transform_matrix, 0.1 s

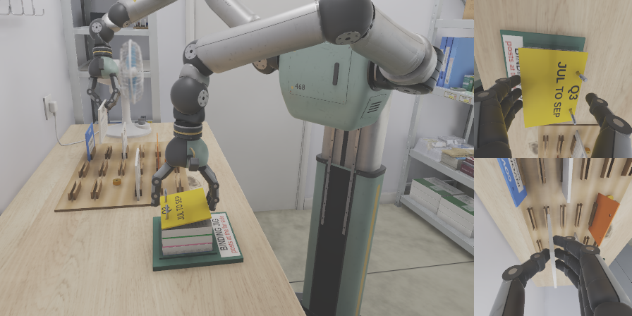R 518 -535 223, 18 30 -94, -86 52 0, 1, tips 0 -11 145, 23 8 147, 0 8 147, -23 8 147. L 590 -4 109, 5 -3 -100, 85 -52 6, 104, tips 0 64 145, 23 -58 146, 0 -58 147, -23 -58 146. Base. Camera 1026 614 485, -65 -68 -34, -73 68 3
right matrix: -0.486 -0.856 0.177 0.518 -0.803 0.517 0.297 -0.535 -0.345 0.002 -0.939 0.223; gripper: 0.001; thumb: 0.000 -0.011 0.145; index: 0.023 0.008 0.147; middle: 0.000 0.008 0.147; ring: -0.023 0.008 0.147
left matrix: 0.523 0.851 0.049 0.590 0.853 -0.522 -0.028 -0.004 0.002 0.057 -0.998 0.109; gripper: 0.104; thumb: 0.000 0.064 0.145; index: 0.023 -0.058 0.146; middle: 0.000 -0.058 0.147; ring: -0.023 -0.058 0.146
base: 0.000 0.000 0.000

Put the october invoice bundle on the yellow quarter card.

right matrix: -0.530 -0.840 0.117 0.512 -0.759 0.531 0.377 -0.501 -0.379 0.111 -0.919 0.232; gripper: 0.000; thumb: 0.000 0.000 0.140; index: 0.023 0.002 0.145; middle: 0.000 0.004 0.145; ring: -0.023 0.001 0.144
left matrix: 0.553 0.820 0.147 0.577 0.833 -0.547 -0.078 -0.031 0.016 0.165 -0.986 0.155; gripper: 0.121; thumb: 0.000 0.071 0.145; index: 0.023 -0.068 0.146; middle: 0.000 -0.069 0.147; ring: -0.023 -0.069 0.146
